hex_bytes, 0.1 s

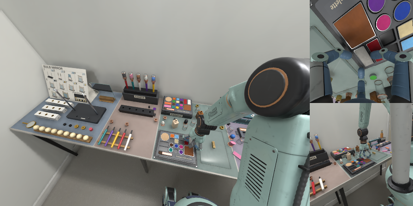R 252 693 261, 0 100 0, -31 0 95, 47, tips 0 -32 132, 28 16 133, -27 15 132. Base. Camera 713, 0 75 66, 100 0 0

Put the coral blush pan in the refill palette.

7FA7FE7C0800800800A94800800800800800800800800800800800800
